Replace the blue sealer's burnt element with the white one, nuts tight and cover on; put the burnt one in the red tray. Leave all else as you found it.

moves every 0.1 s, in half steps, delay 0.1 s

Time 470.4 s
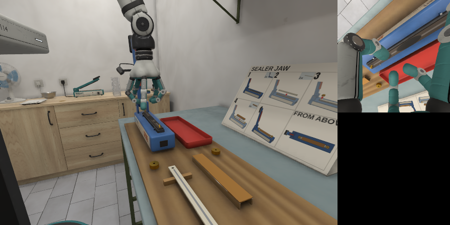C515 R476529393499600499594501535033t500475632i610465632m514519632r486519632l390464632e427377384

R494496525
R496498516
R498500508
R497504502
R499504498
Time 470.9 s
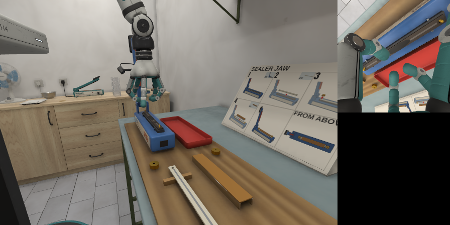C515 R474529399499600500594501535033t500475632i611464631m514519633r486520632l390465632e426377387

R499504498
R499504498
R499504498
R499504498
R499504498
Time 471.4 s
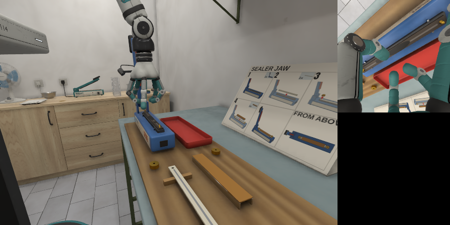C515 R474530399499600500594501535033t500475632i611464631m514519633r486520632l390465632e427378388

R498504497
hold
hold
hold
R509522499t500499500m501501499r499501500
